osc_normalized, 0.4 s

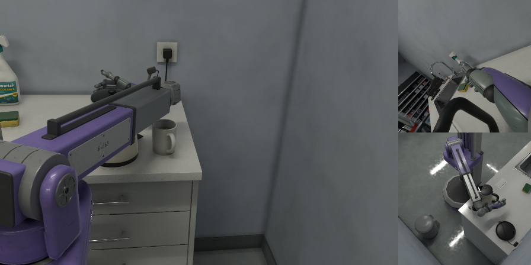R 140 673 1069, -91 -40 -9, -40 92 -6, 0, tips 64 96 80, 24 89 110, 4 93 116, -14 87 111, -33 77 96. Camera 237 -609 1585, 16 88 -45, 99 -15 6

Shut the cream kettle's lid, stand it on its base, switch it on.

[-0.045, -0.058, -0.031, -0.007, 0.003, 0.002, 1.00, 0.000, 0.000, 0.000, 0.000, 0.000, 0.000, 0.000, 0.000, 0.000, 0.000, 0.000, 0.000, 0.000, 0.000, 0.000]
